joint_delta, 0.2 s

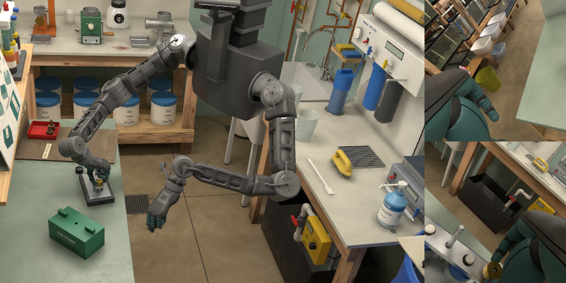R joints 50 25 -58 62 81 -107 -128, 494 -194 105, 0 0 -100, -94 34 0, 13, tips 14 28 124, 16 66 125, 7 44 63, -11 43 56. L joints 30 38 -43 110 18 -82 56, 553 202 188, 1 1 -100, -98 -18 -1, 16, tips 15 -25 124, 15 -69 126, 7 -43 74, -10 -40 66. Torso joints 631. Base. Camera 1422 1078 1342, -66 -52 -54, -68 73 12

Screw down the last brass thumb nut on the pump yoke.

R498500501500500502503497t501504500i500502500m500499511r501497510 L500500500500500500500499t500500500i500500500m499500500r500500500 B500500500
